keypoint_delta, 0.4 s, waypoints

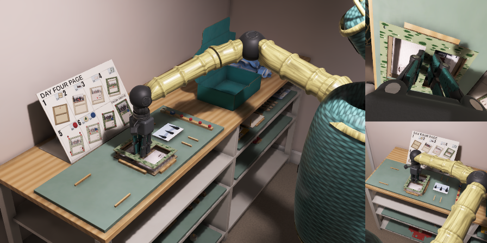R -131 979 1405, -1 100 0, -82 0 57, 20. Camera 1044, 1 52 86, 100 -3 0

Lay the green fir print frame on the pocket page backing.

R501506500493501506507501497
